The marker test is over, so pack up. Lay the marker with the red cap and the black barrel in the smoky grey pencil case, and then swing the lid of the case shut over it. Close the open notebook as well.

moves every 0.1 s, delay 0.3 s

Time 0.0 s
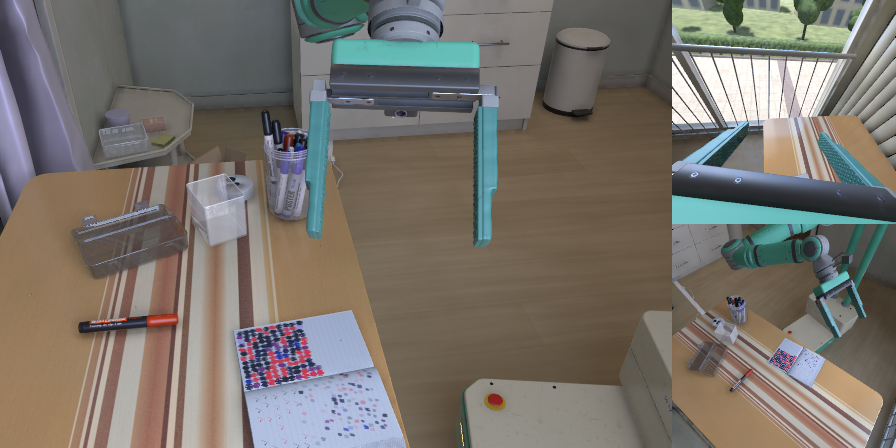C535 R512578356493562422400501509128e497571499

hold
R498501501499499501500
R494502503497499504491
R486506508494498508500
R478510512490496512490
R470513517486494516500
R464516520483492520491
R462516522483493521500e547510548
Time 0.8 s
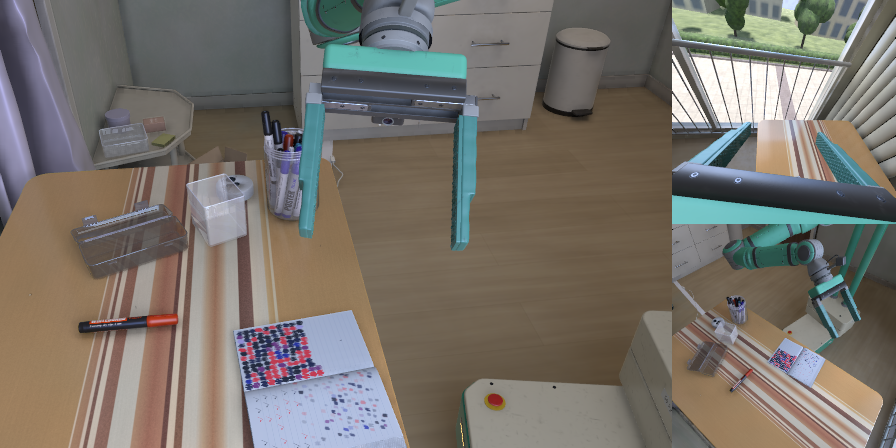C535 R508580359491556418400493507109e502575504

R465515521485495519500e530490540
R467514521487497515490e514475532
R468513519490501509500e506475522
R470512518492505505500e503482514
R470513518493507502490e514506508
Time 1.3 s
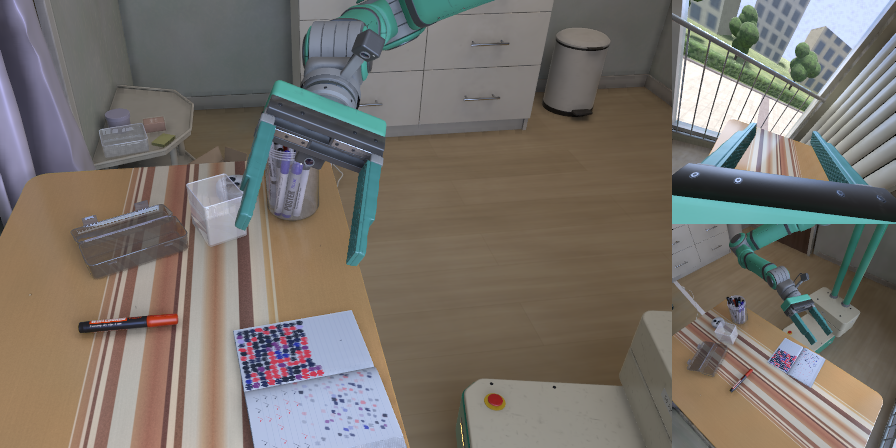C535 R490589369487526404408460502090e525584528

R463517522494512497500e529531503
R458520525495517493490e541551495
R456521527496520490500e548562485
R456522528497521487490e550565475
R456522528497522486500e547563465
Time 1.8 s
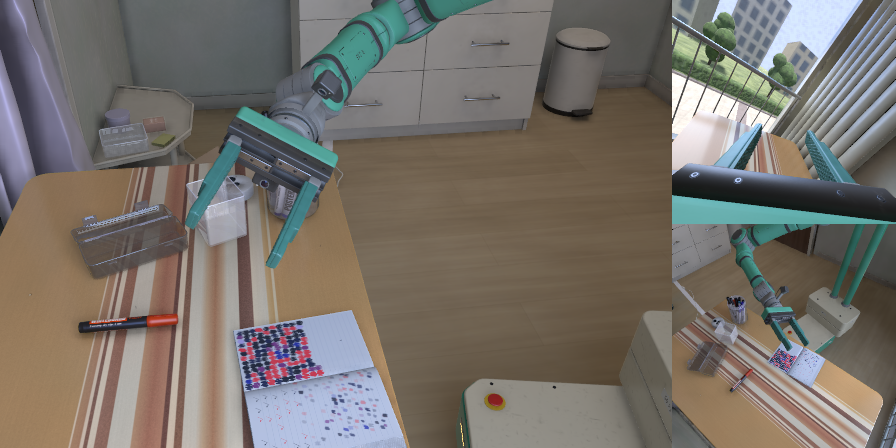C535 R471597381472512405411459521070e533583535

R458522528498522487492e544561454
R461523526499522486500e539558443
R466525524501523484497e529551436
R474525519504522482500e518540436
R479525517506521480500e503527444
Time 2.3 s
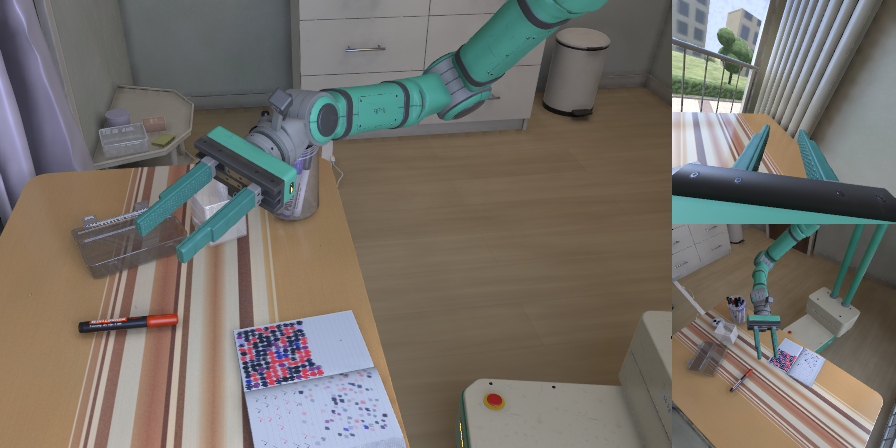C535 R447609396441517421420481556052e556614521

R484526516507520479500e489514457
R488525515508519479495e477503472
R491524514509518480500e465493486
R493523511509518480500e450478505
R494522508508518480500e443471508
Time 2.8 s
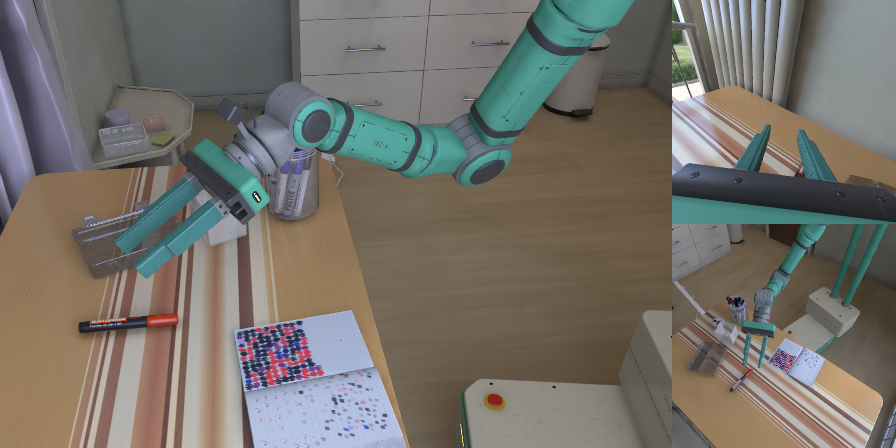C535 R436623405427546449443500582044e561631493

R493521509508517480496
R495520508507515481500
R497516507506513484500e463479490
R498511505505509489500e471480497
R498506504503506493500e480484501
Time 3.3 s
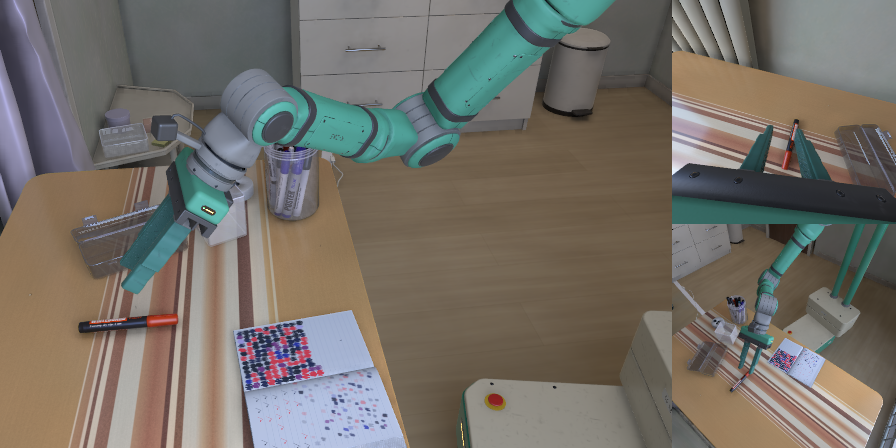C535 R432635411439577481473503596040e537621491

R499503502e487488504
R500501501501501499500e492491506
Re495493507
Re495493506
R500500500
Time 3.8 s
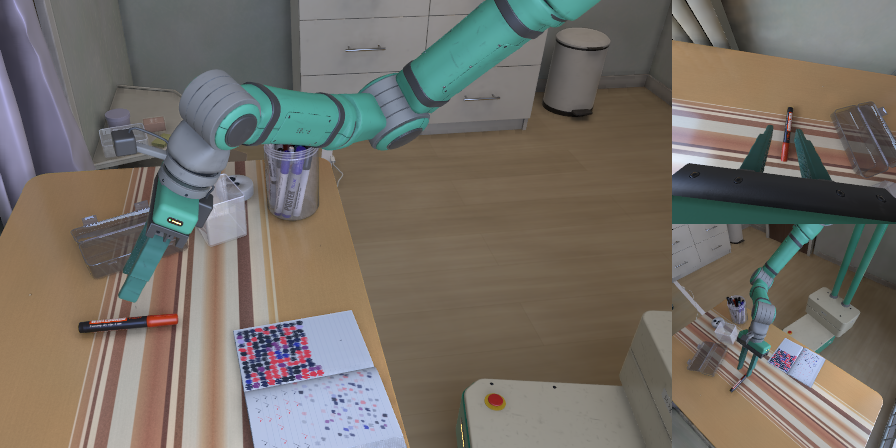C535 R431640413450586493486500599040e523612490

hold
hold
hold
hold
R500500499e494492507
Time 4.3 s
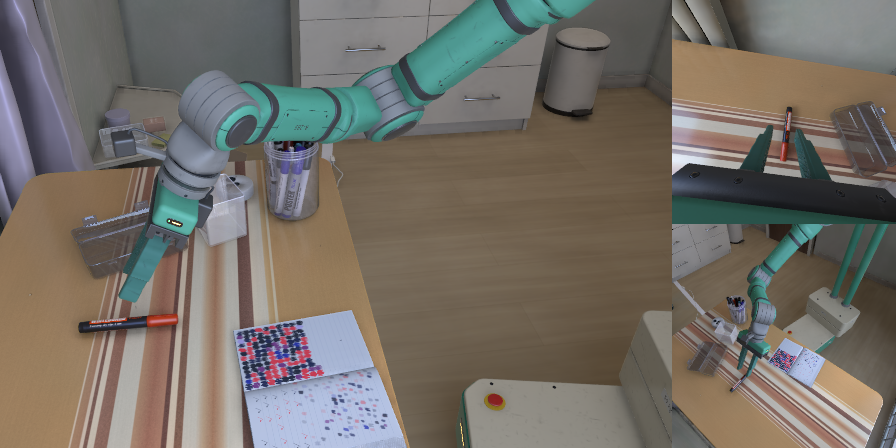C535 R431640414450586493486500599040e521609492

Re488482515
Re485476519
Re485474518
Re484472517
Re484471516
Re485470515
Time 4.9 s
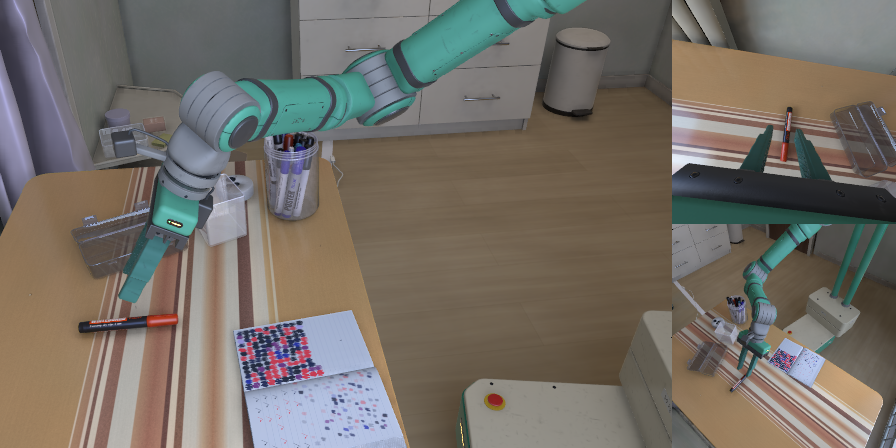C535 R431640413450586493486500599040e517603497

Re485469513
Re485468511
Re486468509
R501500501
hold
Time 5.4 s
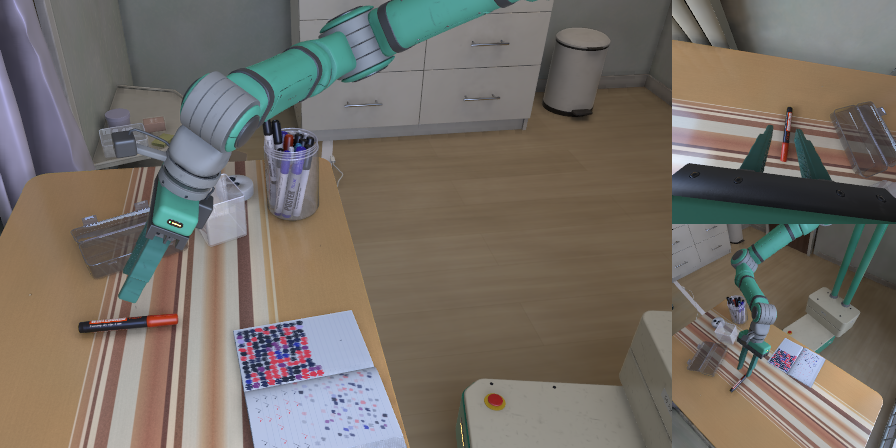C535 R431640413450586494486499599040e509587505

R500500500499500499500e499497501
hold
hold
R499503500
R497508501
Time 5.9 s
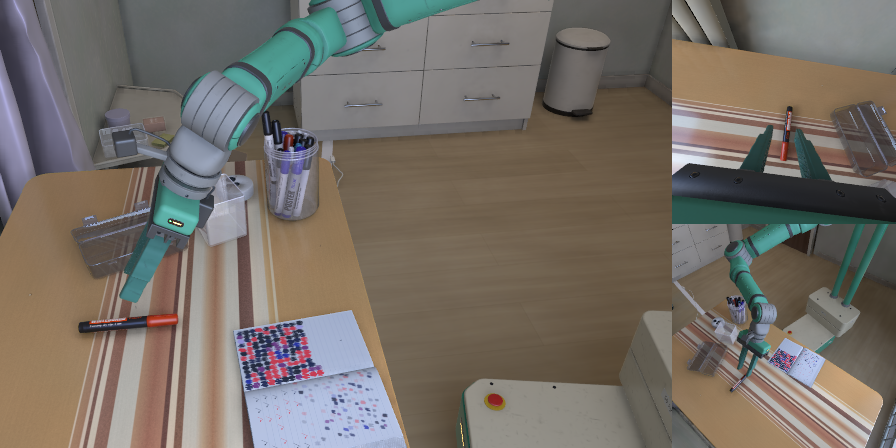C535 R431640414450587493486500599040e505578507

R494516502
R492522503
R490527503500501500500
R489528503
R491525501
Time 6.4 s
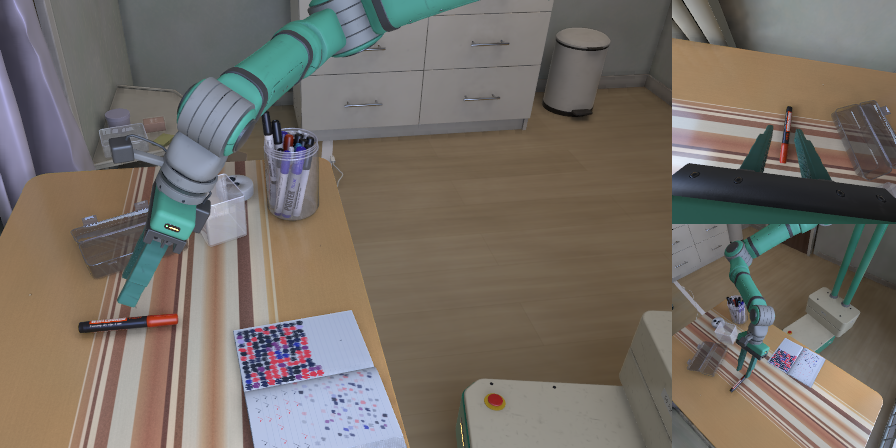C535 R430644414451587493486500599040e505579507

R494520500
R496514500
R497509500
R499504500
R500502500
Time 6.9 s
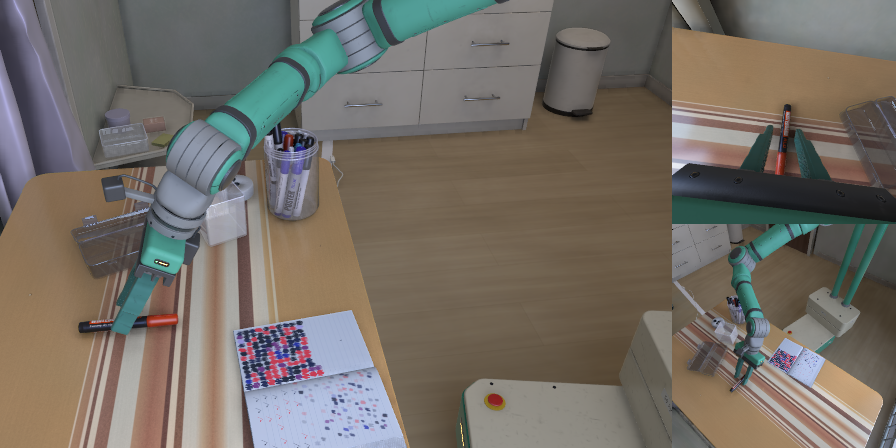C535 R425657415451587493487500599040e507585504

R500500500
hold
hold
hold
R500500500500500500472
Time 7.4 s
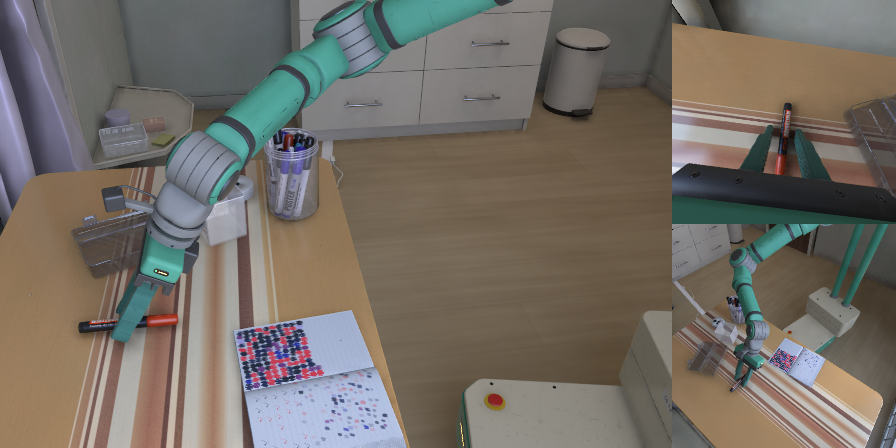C535 R424660415451587493487500599040e507586503

hold
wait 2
R500497500
R500493500
R499484500
R500474501
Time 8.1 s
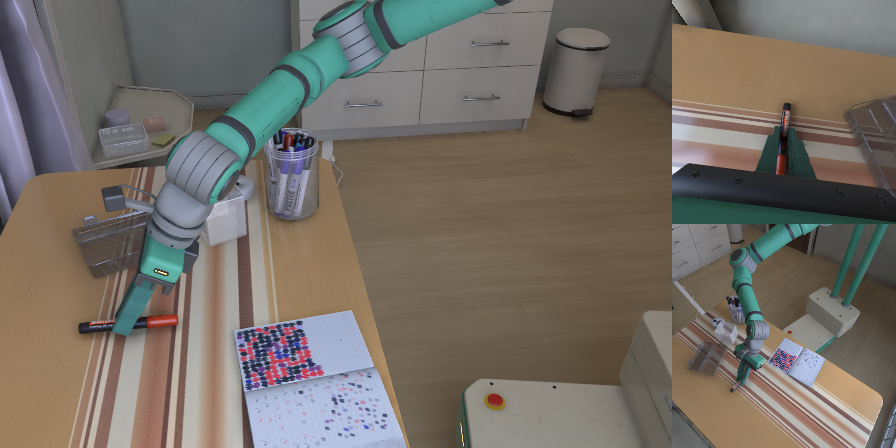C535 R424660415451587493487500599015e507586503

R499466506500498500500
R497461515500496500500
R495467526500492500500
R493479537500489500500
R491490544500487500500e518480539
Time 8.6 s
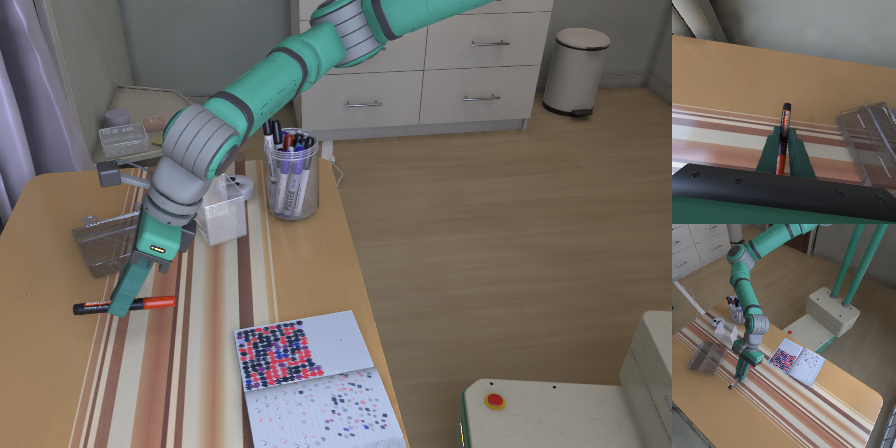C535 R424649416450586493486500599015e506581506

R491497547500486499500
R491500548500486499500
R491500547500486500500
R492506541500488500500
R494514530500491500500
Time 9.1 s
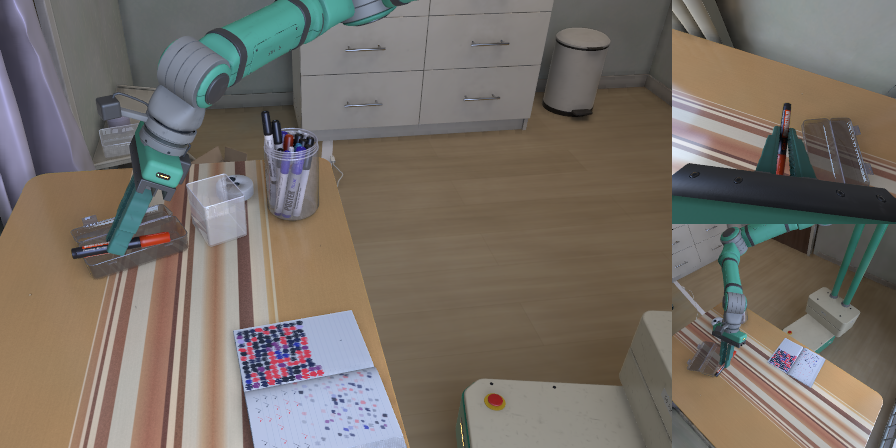C535 R420639436453587483466500594015e513571524

R497518518500494500500
R499515508
R500510502
R500504500
hold
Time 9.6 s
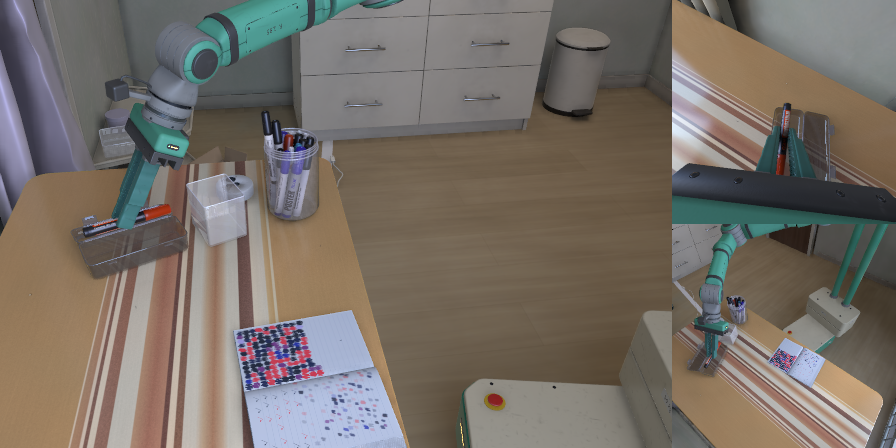C535 R417643454457587474449500586015e521568534

R500500500
hold
hold
R500504501
R499510502
R499518503
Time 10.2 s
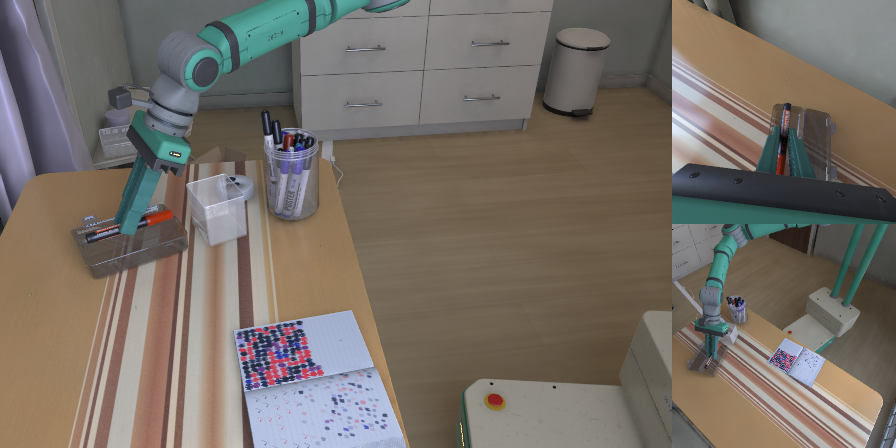C535 R417647455457587474448500586015e522569534

R500523502
R500520501
R500516501
R500511500
R500507500500500500510
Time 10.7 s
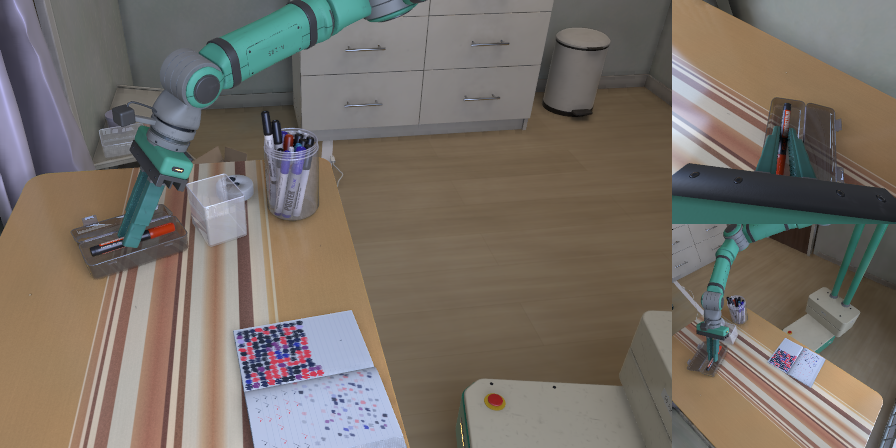C535 R417655456458587474448500586015e522573533

R500503500500501500507
R500500500
R500499500500500500500
hold
hold
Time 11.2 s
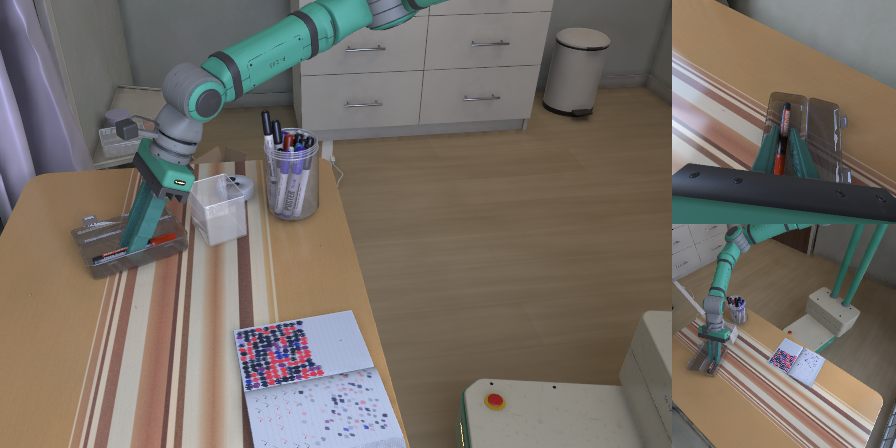C535 R417659457457587474449500586022e523576531

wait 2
R500495500
R500488500
R499478501
R497471503499500500497
R488475515495500498500
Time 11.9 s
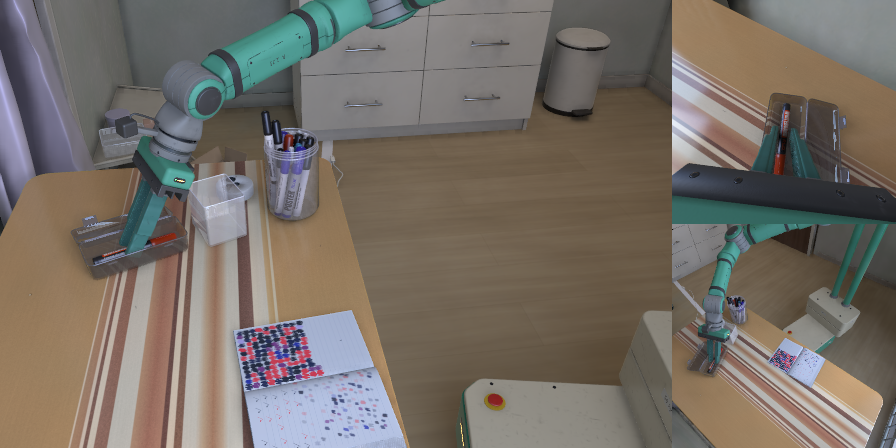C535 R417658457457587474449500586022e523575532

R477484528491500497500
R471493535489500496500
R470499535489500496500
R475510529490500497500
R482520521493500499497
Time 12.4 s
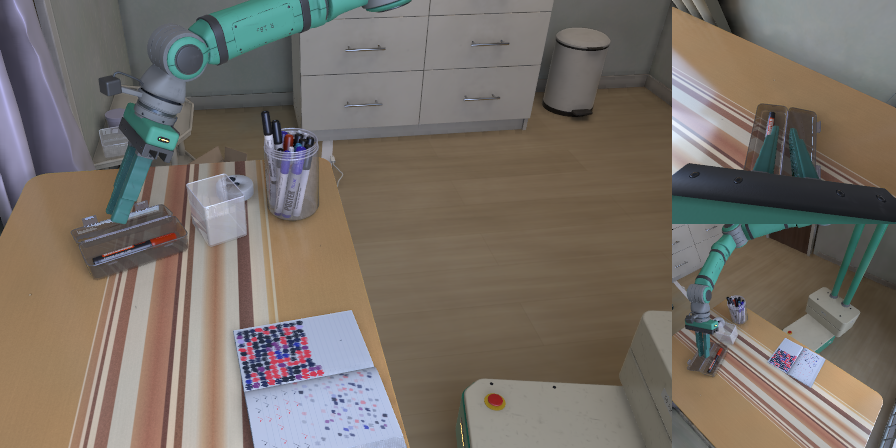C535 R411647463459586468449507586019e522569535

R490523511497500500500
R497521503
R500517500
R500512501
R500506500
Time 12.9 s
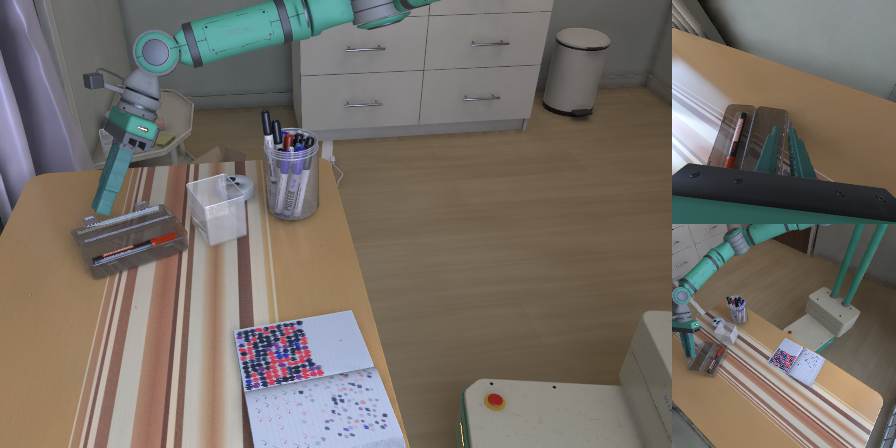C535 R400653477463582455449523583016e519575528

R500503500
hold
hold
hold
R500500500500500500484
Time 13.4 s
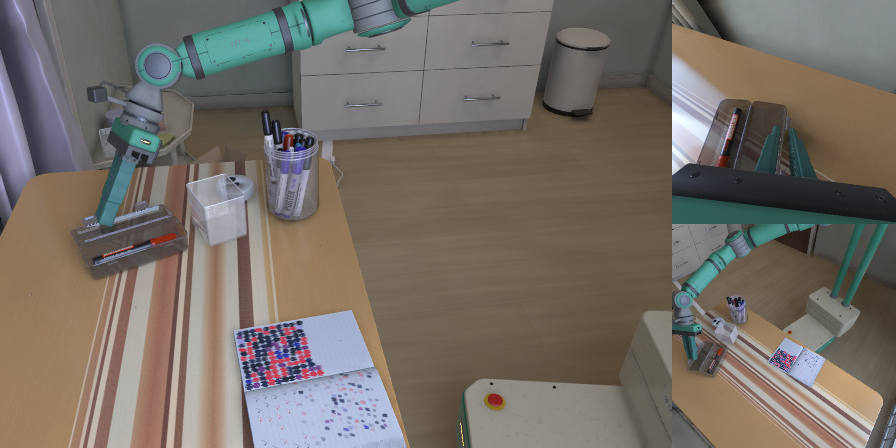C535 R400659477463582456449522583016e519578526

hold
hold
R500500500
R500499500501500500500
R500498500504500502500
R499495501508500505500
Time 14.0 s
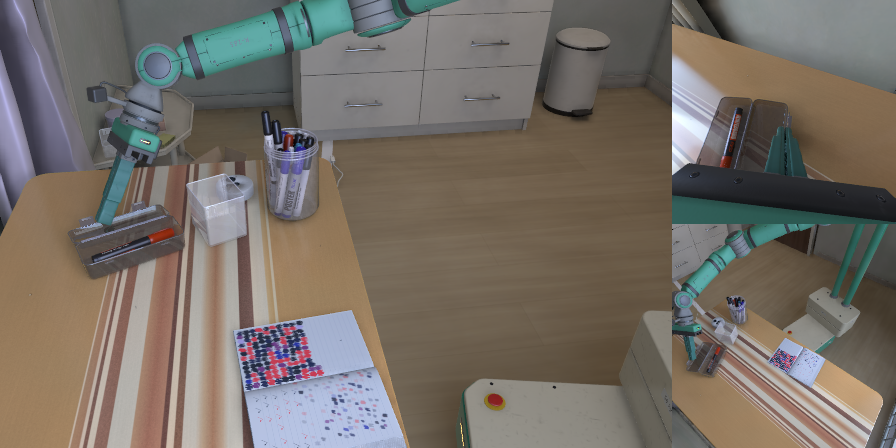C535 R400658477463582456449522583001e519578526

R499492502513500507500
R500488502518501509500
R501486500521502512500e502481512
R502485500523502513500e501489506
R502485499523504513500
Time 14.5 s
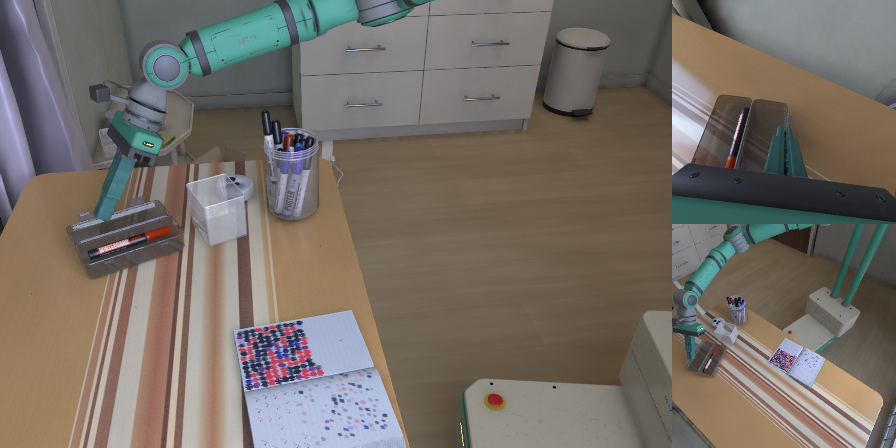C535 R400656477456584468449505586002e520574530

R502485498524505512500
R502485497525506512500
R502486496524506511500
R502489495521505509500e476492479
R503492494520505508500e460462473
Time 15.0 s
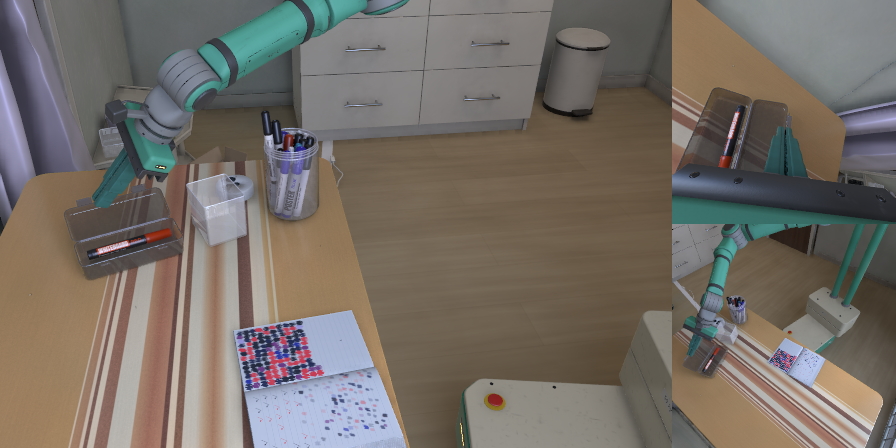C535 R401647476435576506459458581002e520570532

R503492493522506508500e447444458
R503490493524506508500e447452442
R503490492526507508500e457476435
R503491490527507508500e467498433
R503492487527507508500e476512433
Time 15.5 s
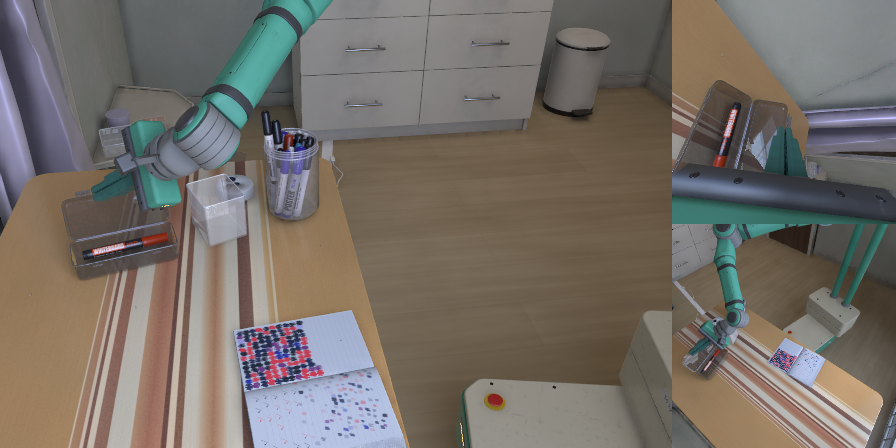C535 R403641473425553539477423560002e504558519

R504494486527507507500e482517431
R504493485527507507500e487518429
R503492485527506507500e494523434
R503493486525504506500
R503495488521502505500
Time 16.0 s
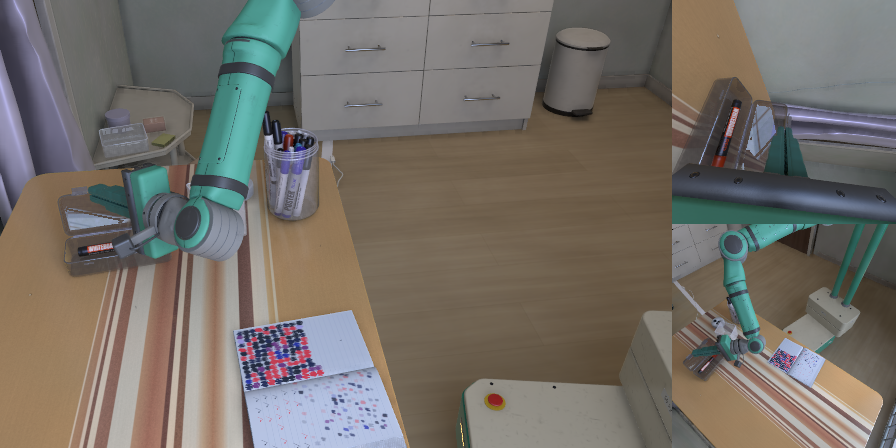C535 R404637467424519563494403522002e487555485

R503496491515501504500
R502498494510500502532
R501499497505500501500
hold
R500500500
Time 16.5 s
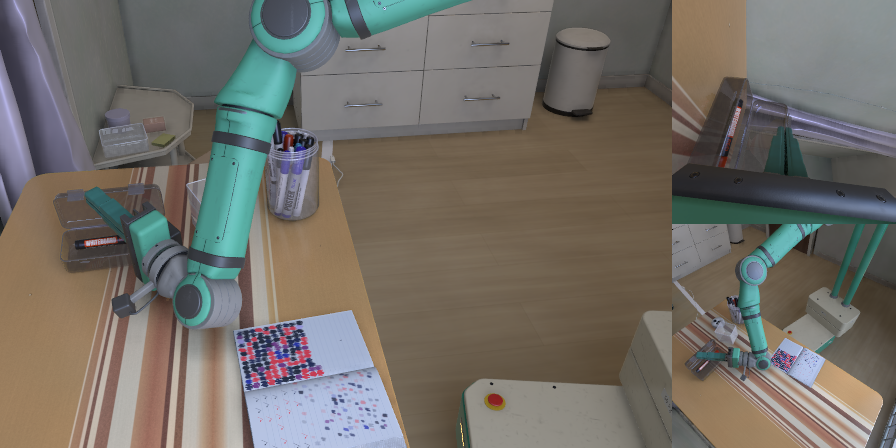C535 R406633460428482567505402479002e487567460

hold
R500501499497500499500
R500501498494500499506
R501501496489500497500
R502502494484500496503
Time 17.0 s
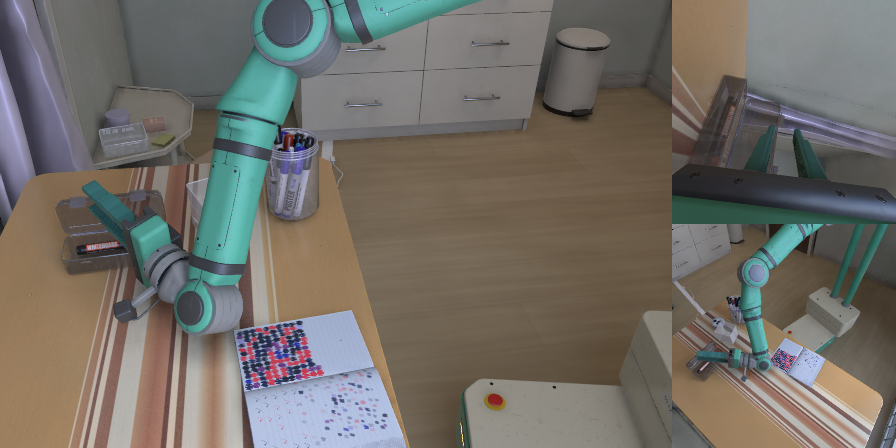C535 R406634459428480567506403477034e487568458

R501501495478500495500e492470518
R500502498474500493500e492463526
R499501501471500493500e496465538
R499501504471501493500
R499501505471501493500
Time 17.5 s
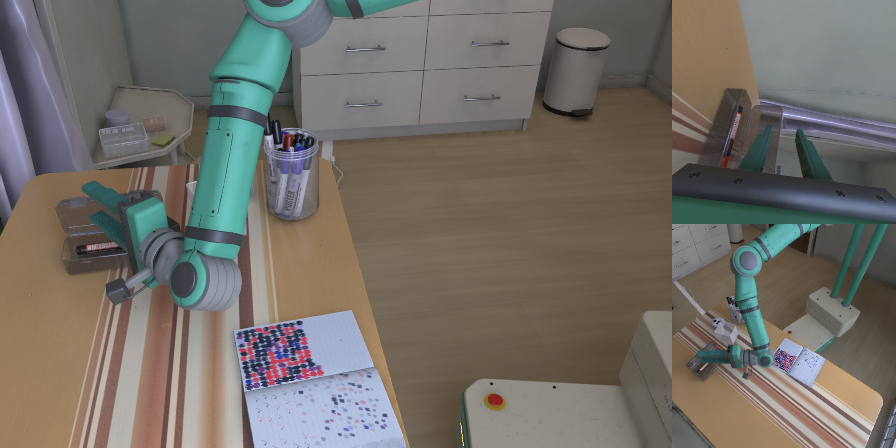C535 R406634457428505569499400506043e485560464

R499501505471500493503
R498502505471499493500
R499504504471499493500
R499506504471500493500
R499507504471500493500
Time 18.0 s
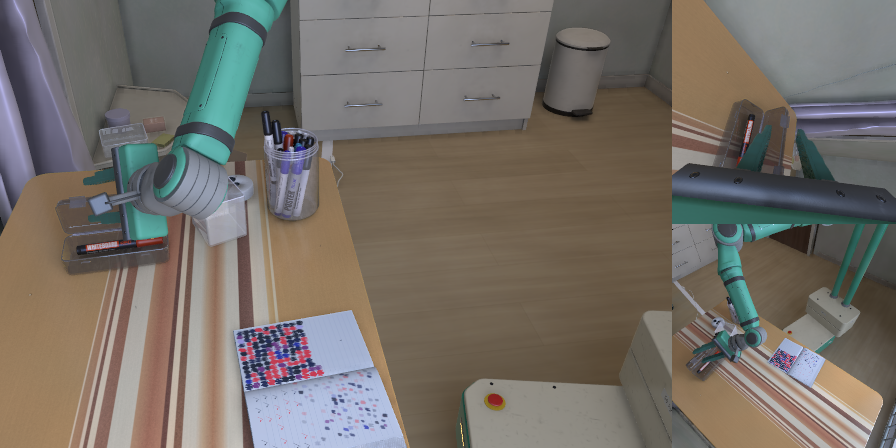C535 R406635459432549554487419557046e486544489

R499507501471499493500
R501505496471499493500
R503503485472500493500
R506503476473500493478e518512521
R505510478479499495500
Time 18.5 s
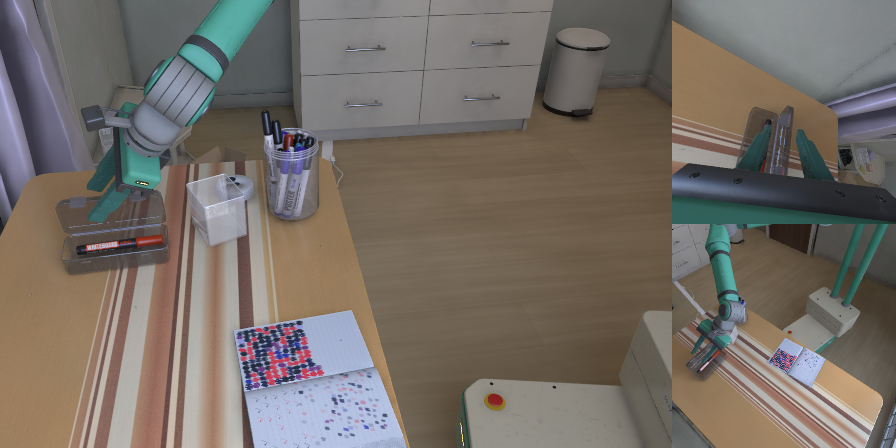C535 R406638460440578519479462590046e499542516

R503519488487499498485
R501522495494500499500
R500519500
R500515501
R501512501
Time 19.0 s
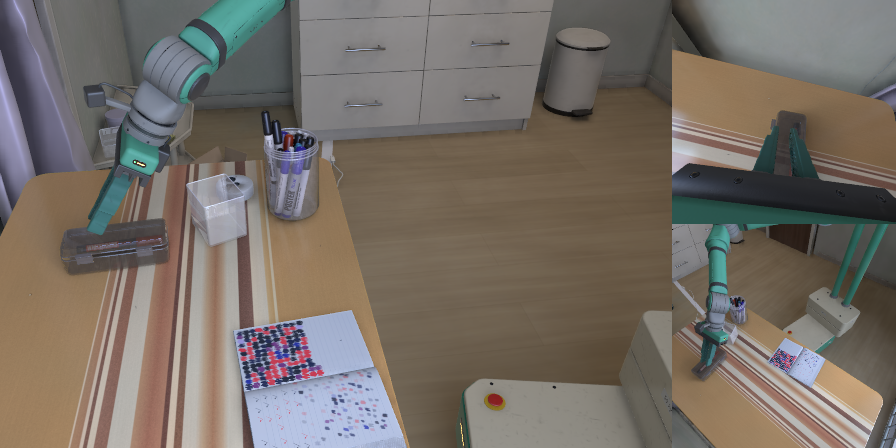C535 R408642451447584489477498597020e507550527

R500507500
hold
hold
R500499500500500499503
R500492500500499500521
R501479497499495501500e501484506
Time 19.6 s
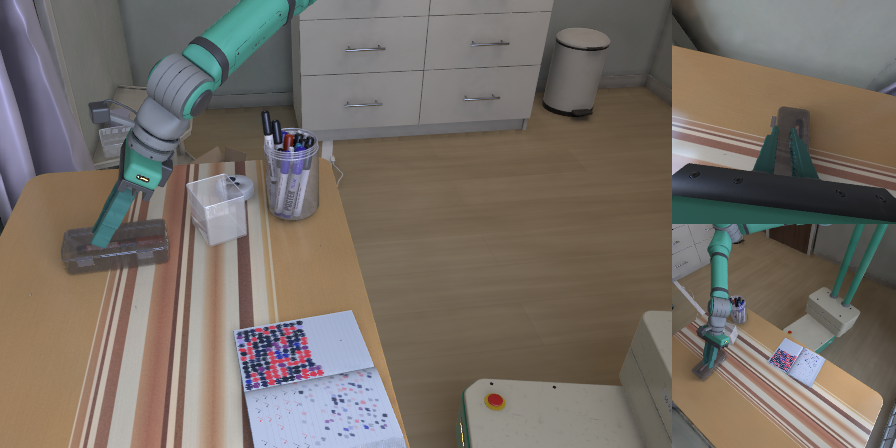C535 R408648451447584488478500597020e508555526

R503472493498490502531e504478511
R505478487495483504500e509483514
R508488481493476506531e510488514
R510493481493475506500e507487511
R510494482493477506500e502483505
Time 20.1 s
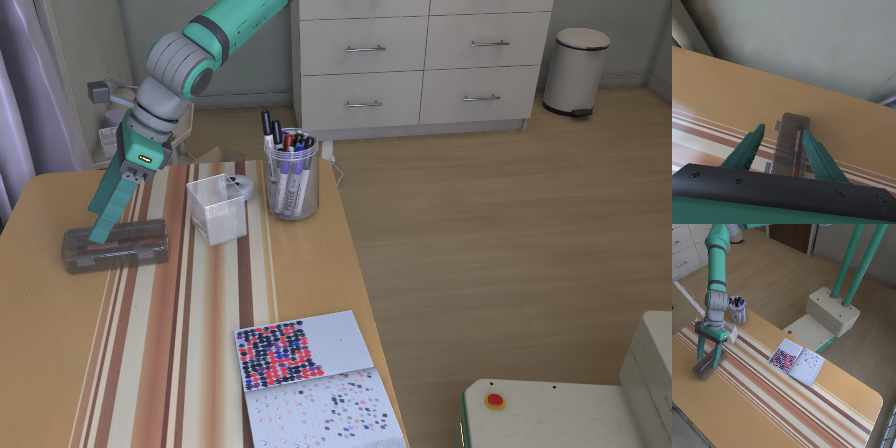C535 R409640449447582480467502594071e509549529

R508496485493479505520e500486502
R506496487494481505500e505508504
R506496488495484505507e514534507
R506497491497488503500e514537507
R504498494498492502500e509525502
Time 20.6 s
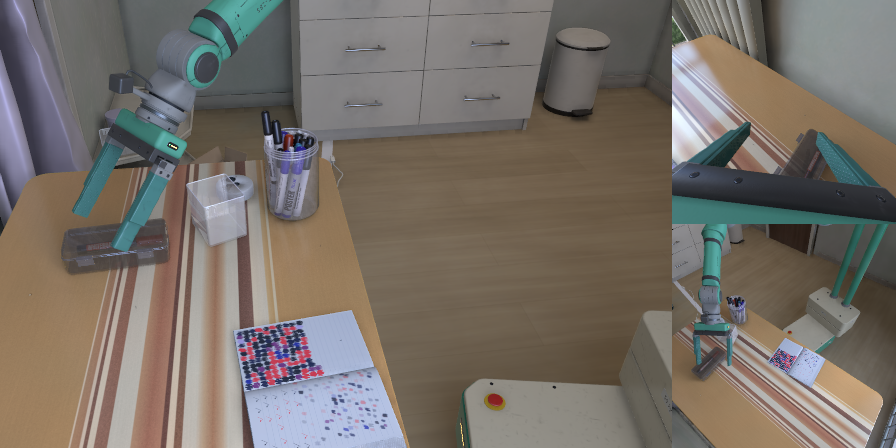C535 R413637440454572449431507572121e512542533

hold
hold
hold
hold
R500500498499500500500
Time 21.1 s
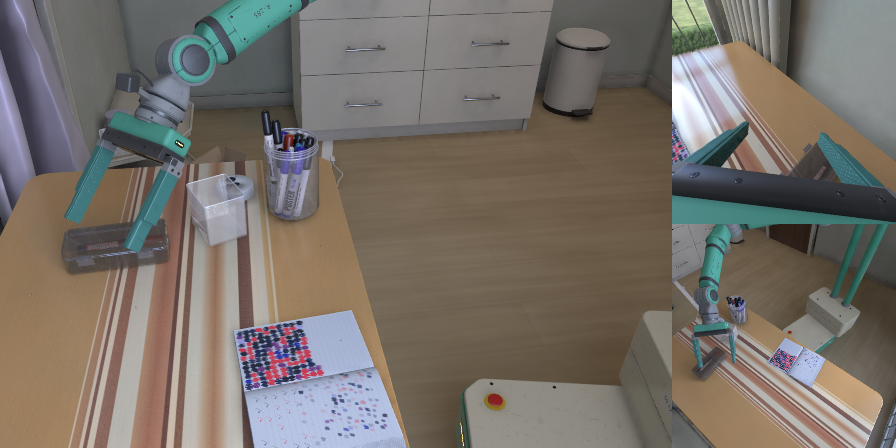C535 R415635436459568439420506560128e517554535

R501497493498499501500e500503500
R504493484495498502500e500502499
R506489474491498504500e500504499
R508485466488498505500e501507498
R509480461486499506500e501510498
R509476459485501507500e501512497
R508473460484503508500e502514497
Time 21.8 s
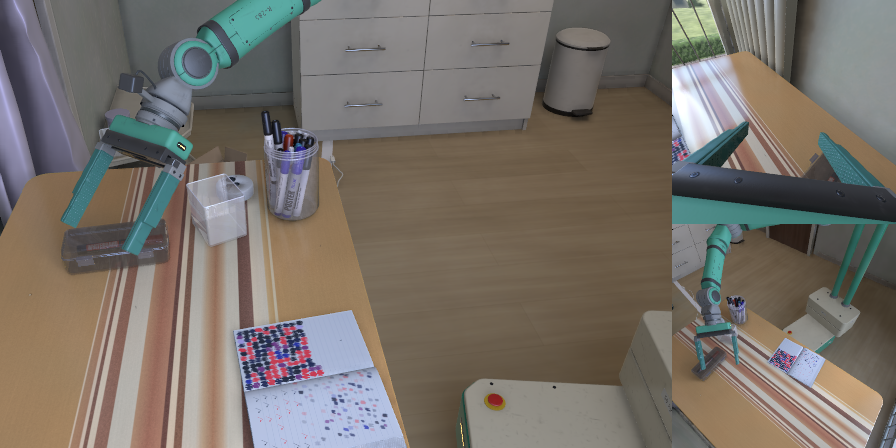C535 R417633430459562433419508558128e517555535

R507473465484506508500e503516497
R505477472485509507500e503517496
R504483479488511505500e504519496
R503492488492514502500e504519496
R505502496495516500500e504518496
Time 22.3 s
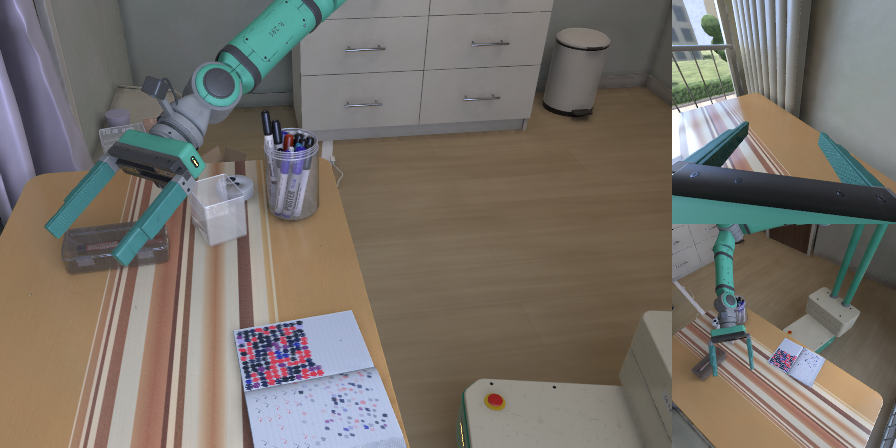C535 R421620409449536422420513558128e516560533

R507512501499516498500e504517495
R511521505503515495500e503516495
R515528508507513493500e502513495
R519532509509511491500e501511495
R522532509510509490500e501509495
